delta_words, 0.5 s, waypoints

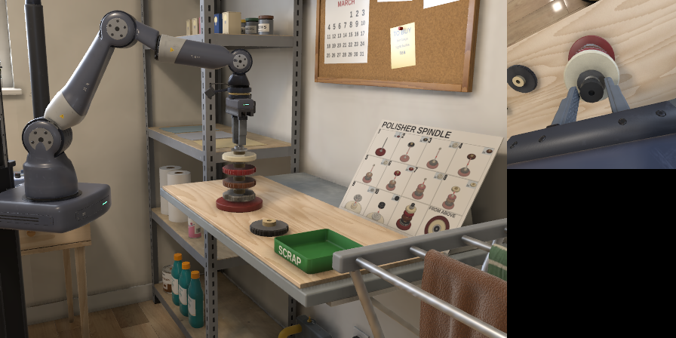R -41 224 1485, -1 100 0, -36 0 93, 41. Base. Camera 1277, 0 21 98, 100 0 0

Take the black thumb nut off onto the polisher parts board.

R left 1 tipnear 1 cw 68 B500500500
